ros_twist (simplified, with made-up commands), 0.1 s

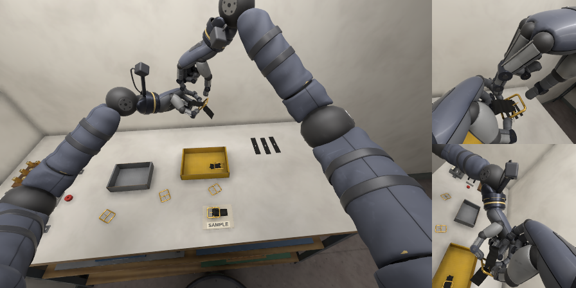R 585 61 373, 6 -2 -100, 20 98 0, 28, tips 15 17 124, 15 77 125, 7 44 74, -10 40 66, -21 39 60. L 588 48 310, -11 -88 -45, -99 12 0, 21, tips 18 -22 107, 17 -70 108, 6 -45 63, -10 -43 56, -22 -42 51. Base. Head 0 46. Camera 131 0 620, 69 0 -72, 0 -100 0

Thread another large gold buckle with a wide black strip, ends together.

right_twist: {linear: {x: 0.002, y: -0.080, z: -0.001}, angular: {x: -0.27, y: 0.24, z: 0.16}}
right_gripper: {position: 0.029}
right_thumb: {thumb_x: 0.000, thumb_y: 0.000, thumb_z: 0.000}
right_index: {index_x: 0.000, index_y: 0.000, index_z: 0.000}
right_middle: {middle_x: 0.000, middle_y: 0.000, middle_z: 0.000}
right_ring: {ring_x: 0.000, ring_y: 0.000, ring_z: 0.000}
right_little: {little_x: 0.000, little_y: 0.000, little_z: 0.000}
left_twist: {linear: {x: 0.001, y: 0.010, z: 0.003}, angular: {x: 0.51, y: 0.00, z: 0.00}}
left_gripper: {position: 0.006}
left_thumb: {thumb_x: 0.000, thumb_y: 0.000, thumb_z: 0.000}
left_index: {index_x: 0.000, index_y: 0.000, index_z: 0.000}
left_middle: {middle_x: 0.000, middle_y: 0.000, middle_z: 0.000}
left_ring: {ring_x: 0.000, ring_y: 0.000, ring_z: 0.000}
left_little: {little_x: 0.000, little_y: 0.000, little_z: 0.000}
cmd_vel: {linear: {x: 0.000, y: 0.000}, angular: {z: 0.00}}
head: {pan: 0.00, tilt: 0.00}
